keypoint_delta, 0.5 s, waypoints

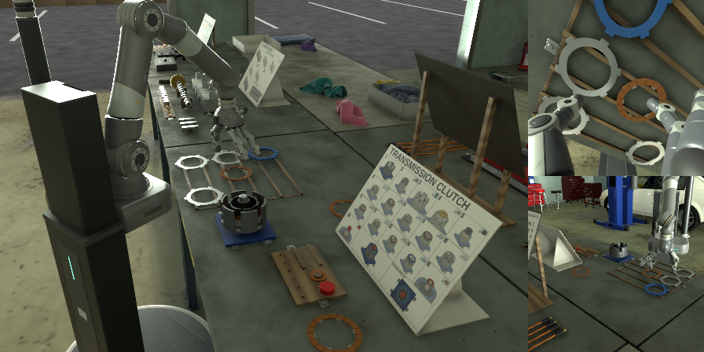R -130 681 1556, 1 100 -2, 73 -2 -68, 110, tips 0 -67 176, 30 125 157, 0 65 178, -30 125 157. Base. Camera 1601, 0 45 89, 100 0 0

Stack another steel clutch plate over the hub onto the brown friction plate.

R489520559496498507503501501t500499500i500499501m500500500r500500500 B500500501
